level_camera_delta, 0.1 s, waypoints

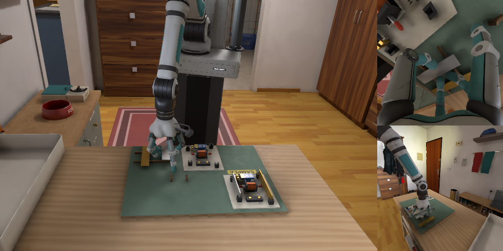R -62 588 904, -1 100 0, -100 -1 -8, 27, tips 0 -22 133, 91 -30 145, 12 17 132, -12 18 132, -99 -32 141. Base. Camera 618, 2 46 89, 100 -4 0

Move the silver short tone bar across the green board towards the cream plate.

R500506499500501500486t500504497i499500500m500496499r500497499l498500499 B500500500
